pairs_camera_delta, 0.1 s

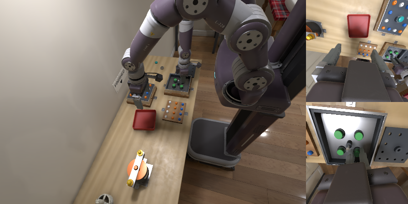R 199 -148 1006, 12 58 80, 3 -81 59, 19. L -46 -19 713, 12 58 80, 27 -80 54, 94. Base. Camera 800, -12 -58 -80

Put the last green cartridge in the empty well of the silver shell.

R: position x=+1 y=+4 z=+6 grip=-18 | L: position x=+0 y=+0 z=+0 | base forward=+0 left=+0 turn_left=+0.0
